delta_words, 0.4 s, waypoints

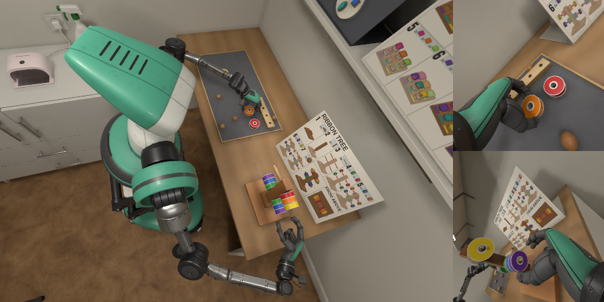R 350 855 106, -32 -4 95, 93 20 32, 61, tips 15 9 124, 23 85 125, 6 85 125, -10 40 66, -22 39 59. L 245 933 699, 0 100 0, -99 0 -10, 47, tips 15 -16 124, 24 -78 125, 6 -77 125, -10 -41 58, -21 -41 53. Base. Camera 1783, 12 90 43, 99 -13 0

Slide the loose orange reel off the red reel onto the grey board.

R right 0 open 1t500500500i500500500m500500500r500500500l500500500 L left 1 down 20 away 3 tipaway 0 close 15t501493500i500504500m500503499r500500499l500499499 B500500500
